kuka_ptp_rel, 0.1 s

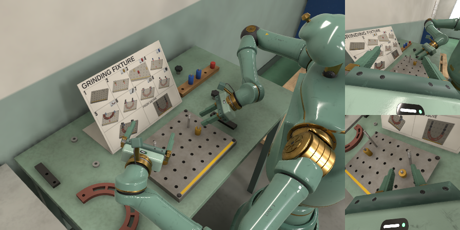R joints 95 22 -110 133 48 -94 -54, 429 9 104, 69 37 -62, 46 -89 -1, 43. L joints 38 65 -15 91 -56 84 -105, 494 309 283, 23 -97 -7, -96 -22 -16, 110. Torso joints 306. Base. Camera 192 858 960, 29 -66 -70, -90 -43 3

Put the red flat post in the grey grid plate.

R: PTP_REL {A1 0.30, A2 3.65, A3 -0.32, A4 0.93, A5 -0.20, A6 0.25, A7 0.20}
